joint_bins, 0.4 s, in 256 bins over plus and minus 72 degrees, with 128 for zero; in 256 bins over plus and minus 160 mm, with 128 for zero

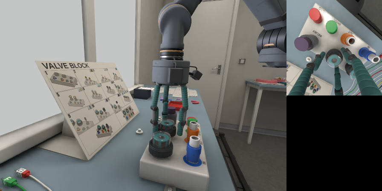R joints 10 -37 39 109 -9 38 -60, 536 136 80, -1 0 -100, -97 23 1, 66. Torso joints 772. Camera 496 542 269, 27 -94 -22, -96 -28 3

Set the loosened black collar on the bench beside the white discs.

124 134 127 130 128 127 216 132 128
